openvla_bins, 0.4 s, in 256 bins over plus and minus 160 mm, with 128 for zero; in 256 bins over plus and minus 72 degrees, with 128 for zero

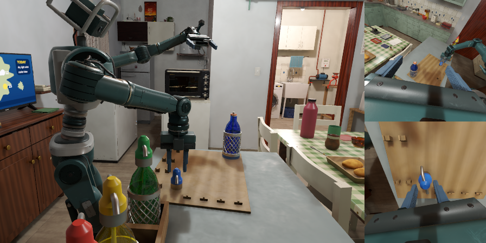R -17 154 823, -3 97 23, 100 2 7, 40. L 110 -372 1229, 29 57 -77, -95 5 -32, 110. Base. Camera 421, 2 -97 -23

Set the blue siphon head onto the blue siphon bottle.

127 140 131 128 128 127 40 128 128 128 128 128 128 255 128 128 128
